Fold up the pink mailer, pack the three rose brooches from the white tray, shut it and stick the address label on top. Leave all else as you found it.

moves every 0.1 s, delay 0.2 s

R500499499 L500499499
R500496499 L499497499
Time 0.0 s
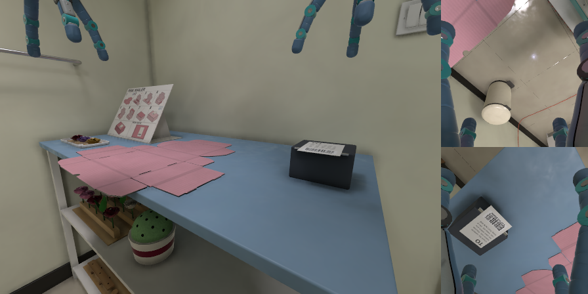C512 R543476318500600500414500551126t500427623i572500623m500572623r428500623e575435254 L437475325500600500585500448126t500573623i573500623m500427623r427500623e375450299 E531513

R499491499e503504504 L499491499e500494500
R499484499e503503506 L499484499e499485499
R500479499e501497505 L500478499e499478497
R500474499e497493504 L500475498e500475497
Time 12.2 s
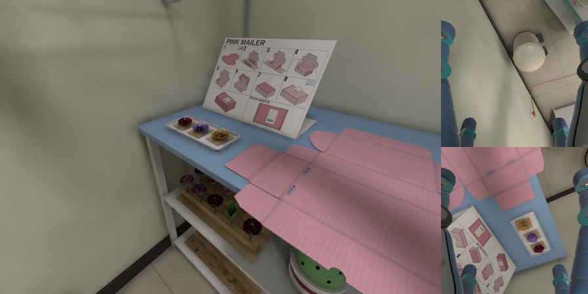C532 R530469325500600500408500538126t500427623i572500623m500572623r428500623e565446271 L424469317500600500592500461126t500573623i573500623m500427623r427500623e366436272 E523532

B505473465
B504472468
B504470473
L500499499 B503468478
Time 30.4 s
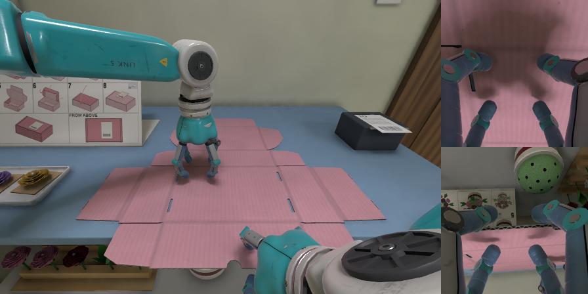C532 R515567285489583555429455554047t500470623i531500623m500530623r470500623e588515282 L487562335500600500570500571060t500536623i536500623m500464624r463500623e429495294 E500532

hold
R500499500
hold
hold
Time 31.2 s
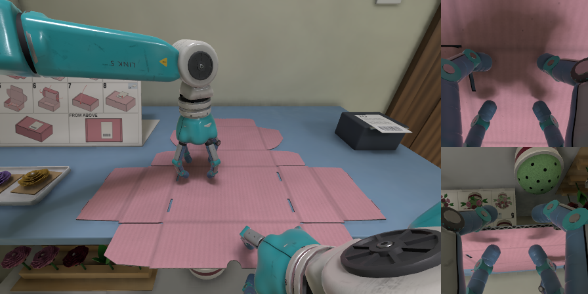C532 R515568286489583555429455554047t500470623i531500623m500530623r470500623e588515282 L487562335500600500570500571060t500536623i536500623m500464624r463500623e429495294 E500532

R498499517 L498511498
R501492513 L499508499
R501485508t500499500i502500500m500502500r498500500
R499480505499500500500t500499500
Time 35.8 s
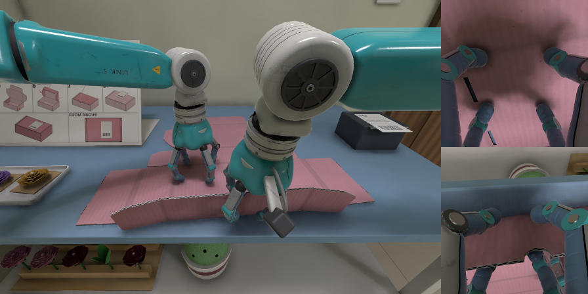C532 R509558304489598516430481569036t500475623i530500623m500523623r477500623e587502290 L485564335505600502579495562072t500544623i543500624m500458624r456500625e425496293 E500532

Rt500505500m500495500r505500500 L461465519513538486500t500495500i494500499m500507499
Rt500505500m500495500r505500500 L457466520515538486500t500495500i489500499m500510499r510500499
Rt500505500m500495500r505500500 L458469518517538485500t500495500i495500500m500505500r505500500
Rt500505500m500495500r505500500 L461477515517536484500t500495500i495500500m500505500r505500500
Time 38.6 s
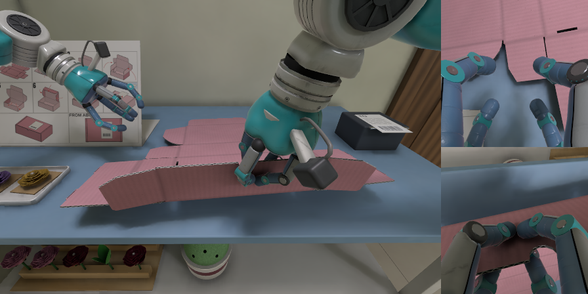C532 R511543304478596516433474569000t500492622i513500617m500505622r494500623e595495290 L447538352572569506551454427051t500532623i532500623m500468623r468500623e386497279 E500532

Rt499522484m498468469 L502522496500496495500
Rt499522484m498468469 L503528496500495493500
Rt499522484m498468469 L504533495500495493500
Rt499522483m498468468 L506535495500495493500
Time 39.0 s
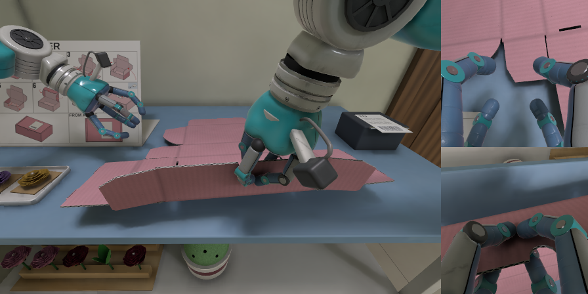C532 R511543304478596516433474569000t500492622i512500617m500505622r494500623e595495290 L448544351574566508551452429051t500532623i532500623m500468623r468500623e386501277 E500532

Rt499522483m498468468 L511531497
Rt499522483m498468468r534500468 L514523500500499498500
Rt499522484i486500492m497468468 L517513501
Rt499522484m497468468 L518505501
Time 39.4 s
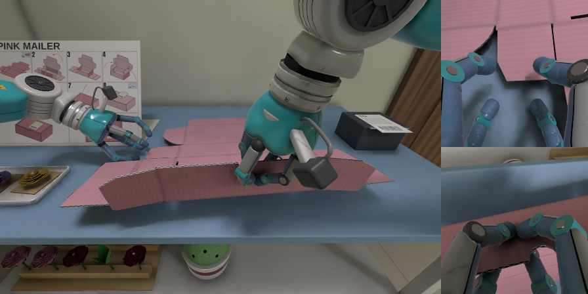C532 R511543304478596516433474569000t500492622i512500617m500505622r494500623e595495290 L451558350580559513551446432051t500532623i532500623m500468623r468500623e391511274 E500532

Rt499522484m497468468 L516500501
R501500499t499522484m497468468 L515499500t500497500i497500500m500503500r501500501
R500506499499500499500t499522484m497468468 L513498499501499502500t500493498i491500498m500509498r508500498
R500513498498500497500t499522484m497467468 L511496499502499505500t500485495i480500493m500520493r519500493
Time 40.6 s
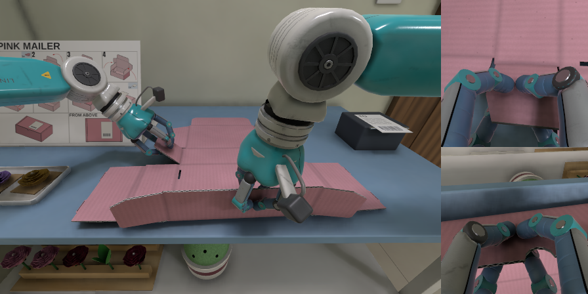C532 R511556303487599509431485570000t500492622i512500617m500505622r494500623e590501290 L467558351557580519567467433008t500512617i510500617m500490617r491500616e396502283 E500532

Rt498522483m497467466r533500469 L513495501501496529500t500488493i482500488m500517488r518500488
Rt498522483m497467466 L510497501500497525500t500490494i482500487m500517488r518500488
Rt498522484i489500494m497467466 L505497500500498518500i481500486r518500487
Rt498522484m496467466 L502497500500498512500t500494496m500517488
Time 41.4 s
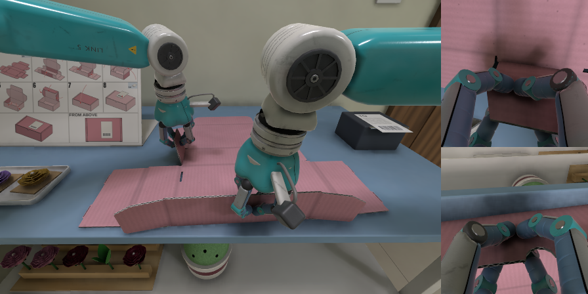C532 R511558303489599508430486571000t500492622i512500617m500505622r494500622e589501290 L474557351498598521578515439003t500508616i510500617m500492616r492500616e420489295 E500532

R501503498t498522484i490500495m496467466
R501504498t498522484m496467466r534500468 L498498500i480499485
Rt498522484m496467466 L499497498502500501500i480499485
Rt498522484m496467466 L499496495504500501500i480499485m500517487
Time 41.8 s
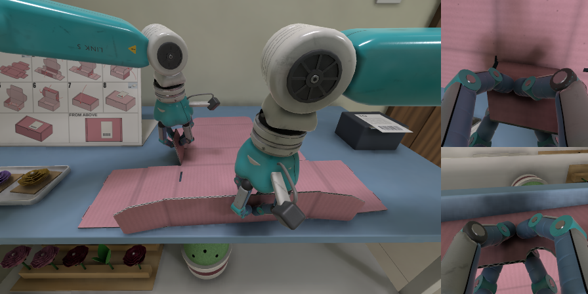C532 R511558303488599508430486570000t500492622i512500617m500505622r494500622e589501290 L473557351498598521578515439003t500508616i510500617m500492616r492500616e420489296 E500532

Rt498522484m496467465 L500495492505499500500t500494497i480499485r518499487
Rt498522484m496467465 L500494489505499500500i480499485r518499487
Rt498522484m496467465 L502494485507500501500i480499485r518499486
Rt498522485i491499496m496467466 L503494482508500501500t500494496i480499485r518499486
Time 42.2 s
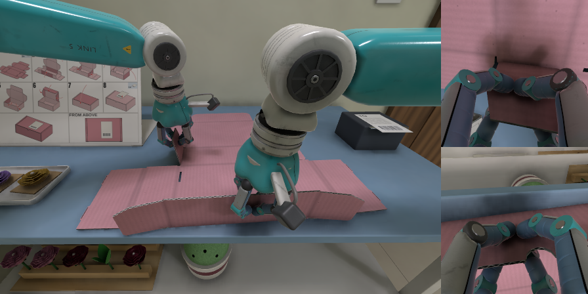C532 R511558303488599508430486570000t500492622i512500617m500505622r494500622e589501290 L473556350497597526578518439003t500508616i510500617m500492616r492500616e417488295 E500532

Rt498521484m496467466r534500467 L504495479509500501500t500492494i481500486m500516488r517500487
Rt498521485m496467466 L505497478510500501500
Rt498521485m496467466 L506500476510501500500
R500504501t498521485m496466466 L506503476509501500500
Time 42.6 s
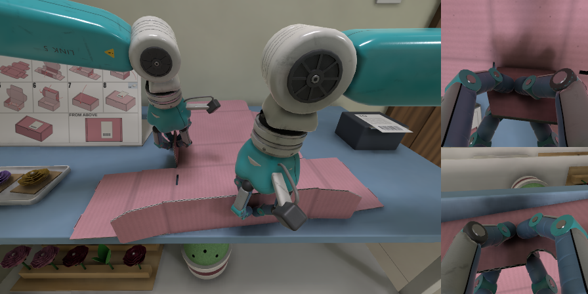C532 R511558302489599507430487570000t500493622i512500617m500505622r494500622e589501290 L473553344495593538577527443004t500509617i510500617m500492616r492500617e412487294 E500532

Rt498521485i491500497m496466465 L507505476506501500500
Rt498521485m496466465r535500466 L507507476
Rt498521486i492500498m496466465 L507508479
Rt498520486m495466465 L506512480
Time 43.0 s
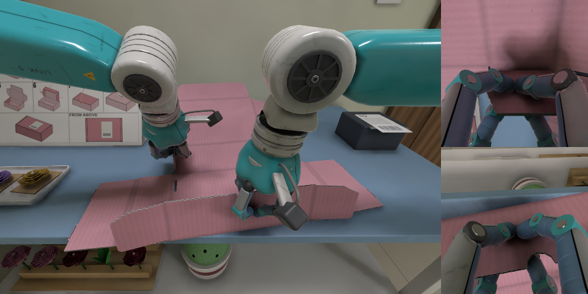C532 R512558302489599506430488570000t500493622i512500617m500505622r493500623e589501290 L473554337493586550577537448005t500510617i509500617m500491616r492500617e409489293 E500532

Rt498520486m495466465 L506515482
Rt498520485m495466464r535500465 L504517484
Rt498520485i493500498m495466464 L503516489497502499500
Rt498520486m495466465
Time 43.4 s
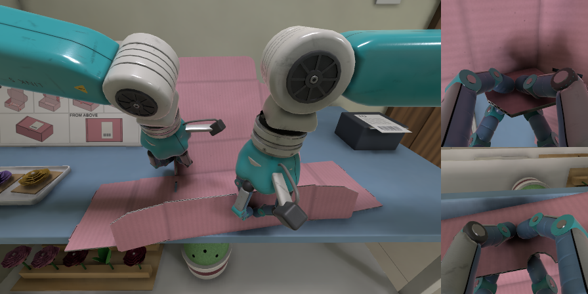C532 R511558302489599506430488570000t500493622i512500617m500505622r494500623e589502290 L475554332493585552577538449006t500510618i510500617m500491615r493500616e409490293 E500532

Rt498520486i493500499m495466465
Rt498520486m495466465
Rt498520486m495466464r535500464 L502513496
Rt498520486i494500499m495466464 L500511494497500500500
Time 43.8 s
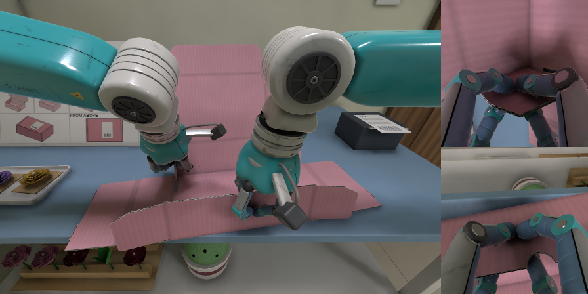C532 R511558302489599507430487570000t500493622i513500616m500505622r494500623e589502290 L475555330494585553577538449007t500511618i509500616m500491614r493500615e409491293 E500532

Rt498520486m495466464 L499509491498499500500
Rt498520486m495466464 L500511488
Rt498520487i494500500m495466464 L501513487499499499500
R500504501t497520487m495466464 L502513487499499500500
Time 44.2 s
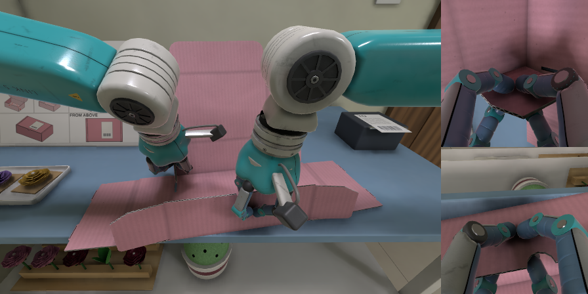C532 R511558302489599506430487570000t500493622i513500616m500505622r494500623e589502290 L475555329493584553578538450006t500511618i510500616m500491615r493500616e409491293 E500532

R501505500t497520486i495500500m495466464r536500463 L502512489499499500500
R500504500501503500500t497520486m495466464 L501508495499501500500
R497503499501506500500t497520486m495466463 L501505501498504500500
R494503498500508499500t497519487m495466464 L501504505498507500500
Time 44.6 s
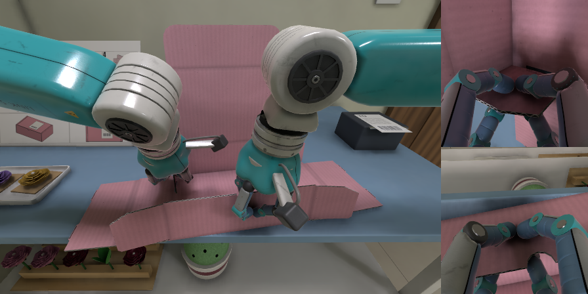C532 R511558302488599507430487570000t500493622i513500617m500505622r494500623e590502290 L475558325492584554579539452006t500511618i510500617m500492615r493500616e410494292 E500532

R493503499500509499500t497519486m495466463 L501504507498508500500
R493504499501508500500t497519486i495500500m495466463r536500462 L501505506498508500500
R494505499501507500500t497519486m495466463 L501506505498507500500
R496505499500505500500t497519487i496500501m495466463
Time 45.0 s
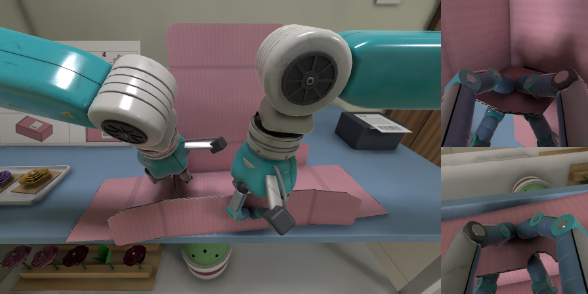C532 R510558301490599507436488576000t500493622i513500617m500505622r494500623e588503290 L475558327496584555575539446006t500511618i510500617m500492615r493500616e408493292 E500532

Rt497519487m495466463
Rt497519487m495466463
Rt497519487m495465463r536500461
Rt497519487m495465463 L500506499
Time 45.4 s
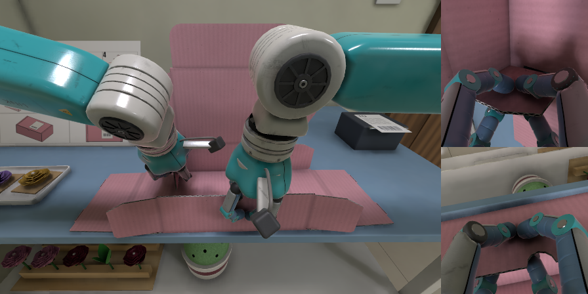C532 R508558301490599508440487579000t500493622i513500617m500505622r494500622e586504290 L475558328499584555572539442006t500511618i510500617m500492615r493500616e407492292 E500532

Rt497519488i497500502m495465463 L500509497
Rt497519488m495465463 L499512494498500500500
Rt497519488m495465463 L499514495
Rt497519487m495465462 L499513497
Rt497519487m494465462r536500460
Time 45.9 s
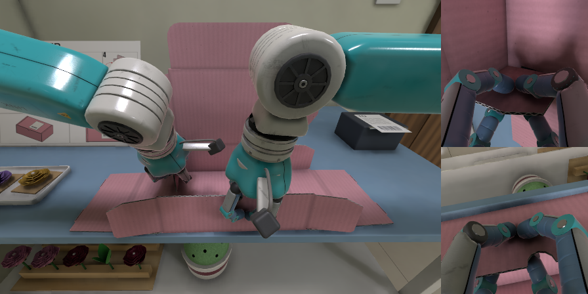C532 R508558301489599508440487579000t500493622i513500617m500505622r494500622e586504290 L475559327499583555572539443006t500511618i510500617m500492615r493500616e407493292 E500532

Rt497519487m494465462 L499512498497500500500
Rt497519487m494466462
Rt497519487i496500499m494466462
Rt497519487i495500499m494466463
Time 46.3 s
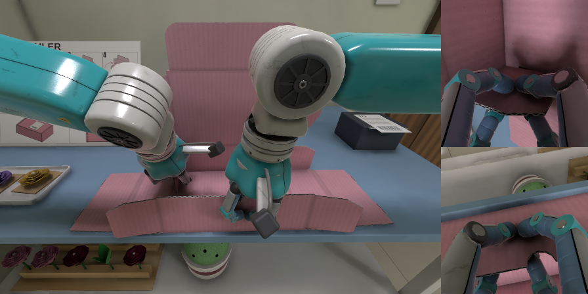C532 R508558301490599509440487579000t500493622i514500618m500505622r494500622e586504290 L475559327499583556572539443006t500511618i510500616m500492615r493500615e407493292 E500532

Rt497519487m494466463
Rt499510494i497500499m498479484r522500483
Rt500500501i499500500m500499500r501500500
Rt500498500i501500500m500501500r499500500
Rt500497500i503500501m500502500r498500500
Rt500497499i505500501m500503499r498500499
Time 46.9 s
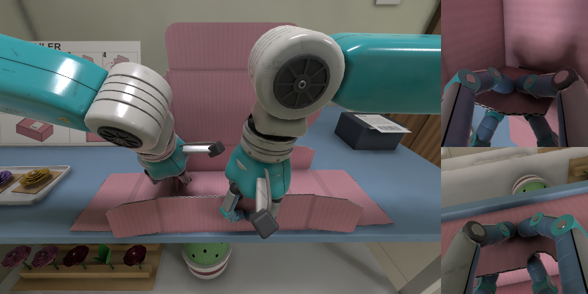C532 R508558301490599509441487579002t500491623i514500618m500506622r492500623e586504290 L475559327499583556572539443006t500511618i510500616m500492615r493500615e407493292 E500532

Rt500492500i510500502m500510500r490500499
Rt500490500i515500503m500511500r488500499
Rt500490500i512500503m500510501r490500500
Rt500496500i511500503m500506501r495500501
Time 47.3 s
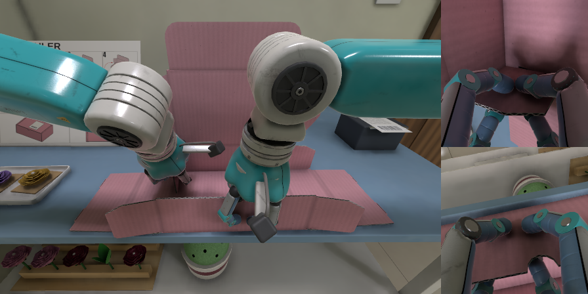C532 R508560301490599509441487580013t500485622i520500620m500512622r487500622e586504289 L475559327499583555572539443006t500511618i510500616m500492614r493500615e407493292 E500532

Ri508500502
Rt500502501i506500502
Ri499500501
Rt500499500i488500500
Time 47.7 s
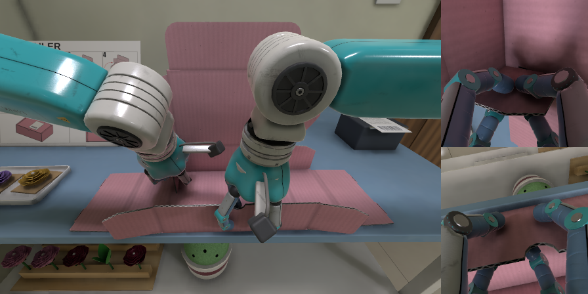C532 R508560301490599509441487580027t500479623i533500623m500519623r480500623e586504289 L475559327499583555572539443006t500511618i510500616m500492614r493500615e407493292 E500532

Ri487500499
Rt500506497i492500497m500494497r507500497
Rt500515494i484500492m500482491r518500491
Rt500521490i475500486m500474484r527500484
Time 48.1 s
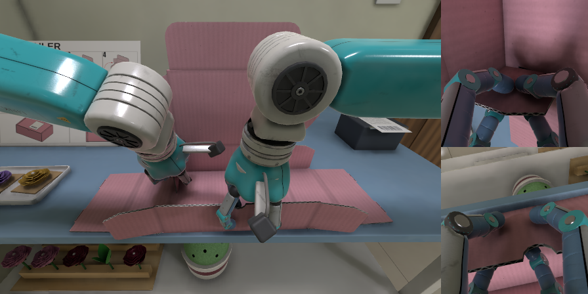C532 R508560301490599509441487580028t500478623i527500624m500519623r480500623e586504289 L476559327499583555572539443006t500511618i510500616m500492614r494500615e407493292 E500532

Rt500515493i480500490m500481489r519500489
R504499501501499500500t500506497i494500498m500493497r508500496
R511499501501499499500t500501501i501500502m500499501r503500500
R522499501502498498500t500500501i504500503m500501502r501500501
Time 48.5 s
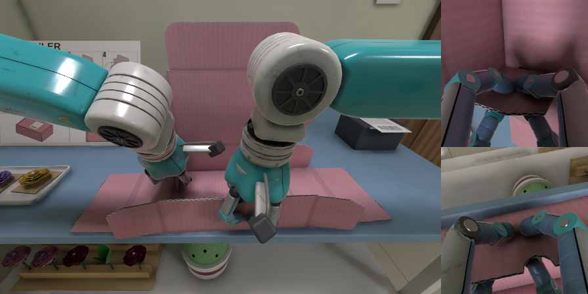C532 R509560301490599509440487579002t500490619i516500618m500506616r493500617e587504289 L476559327499583555572539443006t500511618i510500616m500492614r494500615e407493292 E500532

R533499500502496497500t500499501i506500502m500503502r500500501e527490495 Li482500488m500516491r515500490
R541500499502495496500t500498501i505500501m500504502r498500501e534488493
R544500499503495496500i502500501m500503503r499500501
R545500499503494496500t500499502i502500501m500503503r498500502
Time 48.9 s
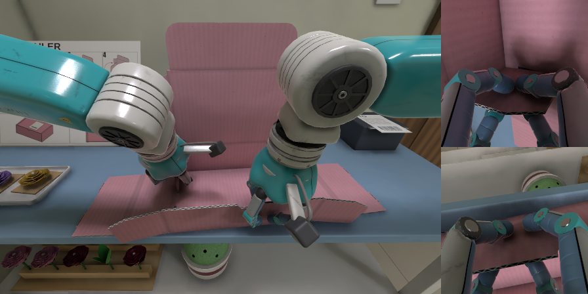C532 R519560301492599512437486576006t500489621i520500621m500508619r491500619e593502288 L476560327499583555573539443006t500511618i510500616m500492614r494500615e407494292 E500532

R545499499503494496500t500499501r497500502
R539499499503495496500i502500501m500502501r497500502
R529499499502496497500t500493501i497500501m500509501r490500502
R518499500501487496500i497500501m500508501r491500502
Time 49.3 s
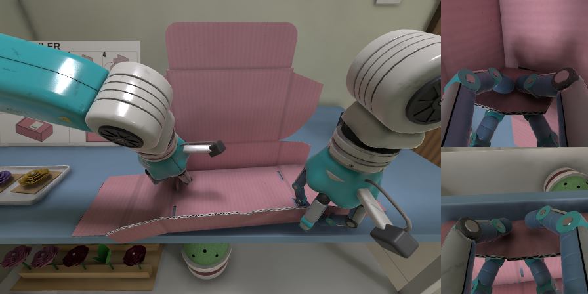C532 R538559301497599516430486570011t500487622i523500622m500512622r489500621e609497283 L476559327499583555573539443006t500511618i510500616m500492615r494500615e407493292 E500532

R507499502501471494500
R500498506500458492500r497500501
R497497511500451491500e492478513
R494496516500449491500
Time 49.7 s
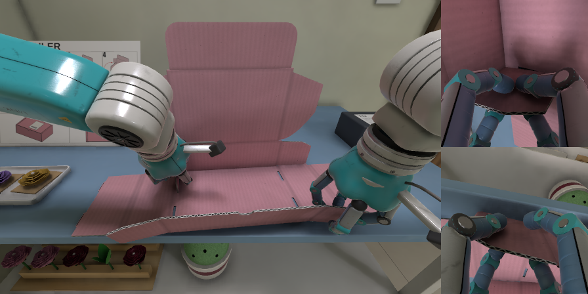C532 R545559301498598518411490546025t500481623i520500623m500519623r481500623e616492280 L476559327499583555573539443006t500511618i510500616m500492615r494500615e407493292 E500532

R491496519501448491500
R488496518499447491500
R485495516495447492500
R482495514492449493500
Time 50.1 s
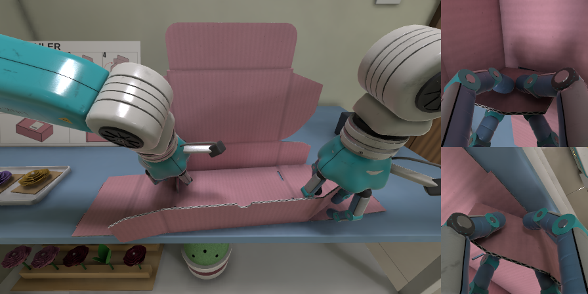C532 R542558307498598518404503472027t500479624i520500623m500520623r480500623e611484285 L476560327499583555573539443006t500511618i510500616m500492615r494500615e407493292 E500532

R481495511490450495500t500501499
R480495508489450497500
R479496504489450499500
R479498500490450501500
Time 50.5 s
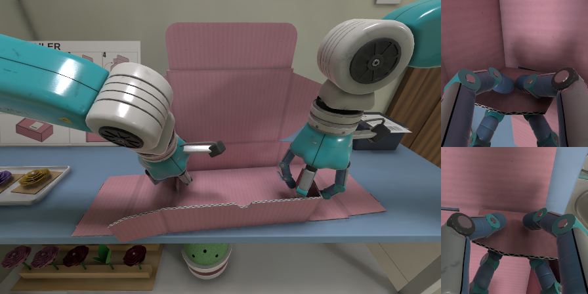C532 R535557312499600504450503414026t500480623i520500623m500520623r480500623e602478292 L476560327499583555573539443006t500511618i510500616m500492615r494500615e407493292 E500532

R479499496491451503500
R482499493494456504500
R486500491497463504500
R491501493499475503500
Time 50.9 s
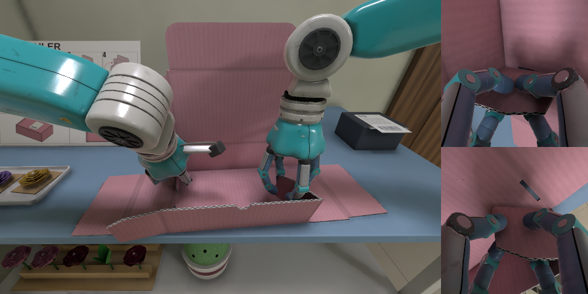C532 R526556311499599489519490402026t500481623i520500623m500520623r480500623e592478296 L476560327499583555572539443006t500511618i510500616m500492615r494500615e407493292 E500532

R496500496500488501500t500500501
R503499502500508499500e502496500
R510498509500532496500
R516498512502547495500
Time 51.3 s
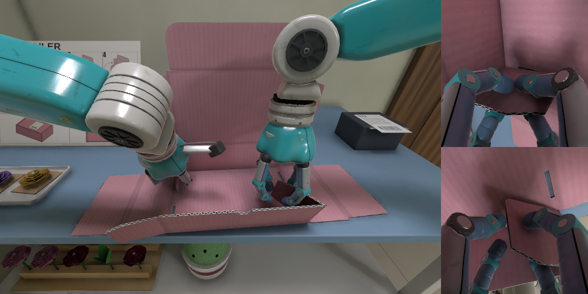C532 R523556309500599488547490412026t500480623i520500623m500520623r480500623e589479297 L476560327499583555572539443006t500511618i510500616m500492615r494500615e407493292 E500532

R520500508507552496500
R520501503509554497500
R518502499509553499500t500500499
R514497497507550500500i496500499e517497493
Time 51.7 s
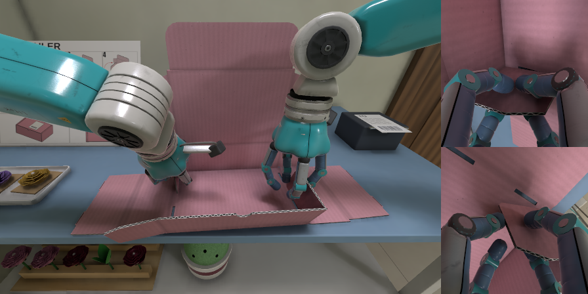C532 R530556313499600495480495402026t500480624i522500624m500520623r480500623e594477295 L476559327499583555572539443006t500511618i510500617m500492615r494500615e407493292 E500532

R510486495505545501500
R505475494503533501500t500499500i493500498
R501468494501516501500i490500497
R500473497t500497501i488500496
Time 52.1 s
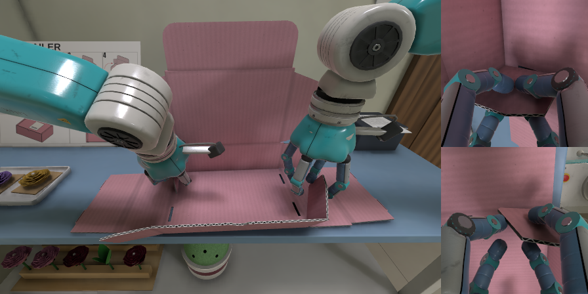C532 R536553311499600505422503437024t500482622i527500625m500520623r480500623e602476292 L475560327498583555572539443005t500511617i510500617m500492615r494500615e407493292 E500532

R499485499t500496502i487500496
Rt500499501
R499499500i501500500
Ri504500501
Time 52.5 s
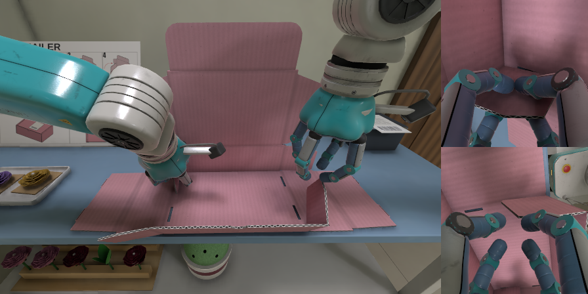C532 R536544310499600506418502443027t500479623i517500622m500520623r480500623e604471291 L476560327499584555572539442005t500510616i510500616m500492616r493500616e407494292 E500532

hold
hold
R500500501
hold
R500500501
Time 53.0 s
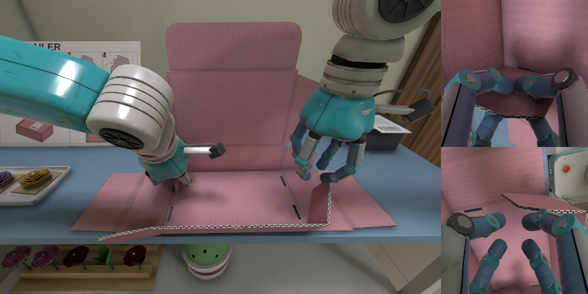C532 R536544310499600506418502443027t500480623i519500623m500520623r480500623e604471291 L476560327499584555572539442005t500510616i510500616m500492616r493500616e407493292 E500532

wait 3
Re501508499
Re503518497
Re503524496
Re503520496
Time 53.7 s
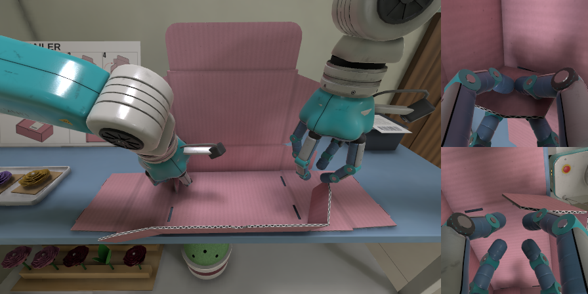C532 R536544310499600506418502443027t500480623i519500623m500520623r480500623e605472291 L476560327499584555572539442005t500510616i510500616m500492616r493500616e408493292 E500532

hold
hold
hold
R508501503502515506500
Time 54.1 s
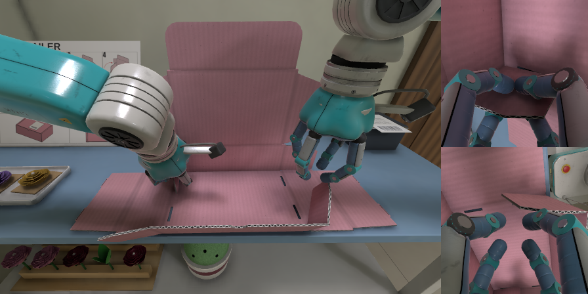C532 R536544310499600506418502443027t500480623i519500623m500520623r480500623e606479290 L476560327499584555572539442005t500510616i510500616m500492616r493500616e407493292 E500532

R517503506502530512500
R523504507501536515500
R522503508500536516500
R520504508498536517500
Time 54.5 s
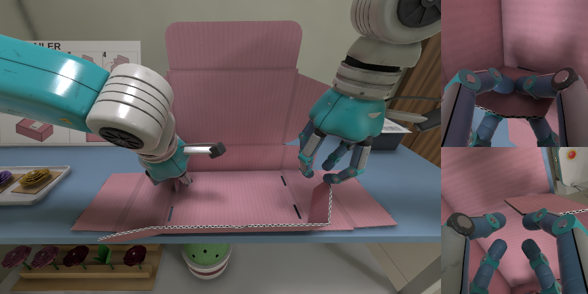C532 R539545311492599508407495462027t500480623i519500623m500520623r480500623e612481286 L476560327499584555572539442005t500510616i510500616m500492616r493500616e408493292 E500532

R520506509497535518500
R519507509495534518500
R517508510493534518500
R515510511491533519500
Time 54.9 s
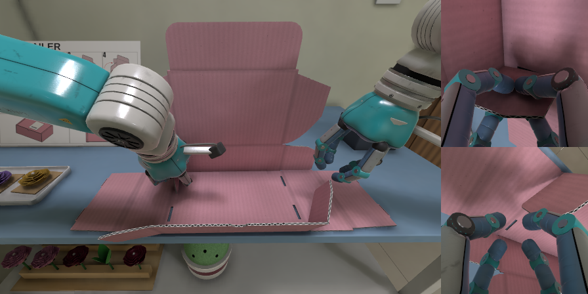C532 R548547315473595515405471514027t500480623i519500623m500520623r480500623e625485273 L476560327499584555572539442005t500510617i510500616m500492616r493500616e407493292 E500532

R515512511490532520500
R514512512489532520500
R512512513488531520500
R511512514486529521500
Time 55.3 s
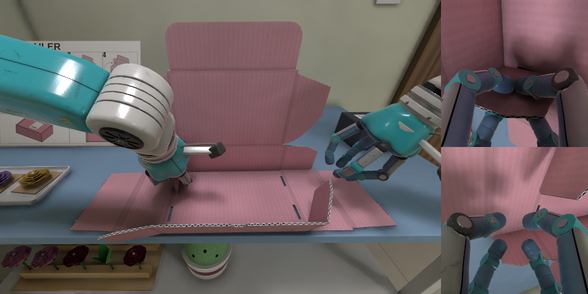C532 R554551319456587521436453560027t500480623i519500623m500520623r480500623e632489263 L476560327499584555572539442005t500510617i510500616m500492616r493500616e407493292 E500532

R511511515485528522500
R509510516483528522500
R508509517482527522500
R507507518481525523500
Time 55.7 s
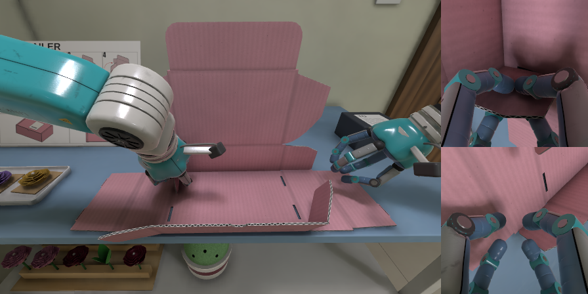C532 R559556326441576527484457589027t500480623i519500623m500520623r480500623e634496257 L476560327499584555572539442005t500510617i510500616m500492616r493500616e407493292 E500532

R506505519480523524500
R505504521479522524500
R504503522478521523500
R499503528479518522500
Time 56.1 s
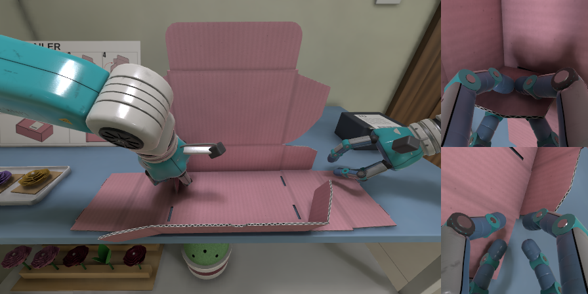C532 R562559333428562531530487595027t500480623i519500623m500520623r480500623e631504255 L476560327499584555572539442005t500510617i510500616m500492616r493500616e407493292 E500532

R491503533483513518500
R473502529490507511500e473509526
R460501518
R470501494500501500500
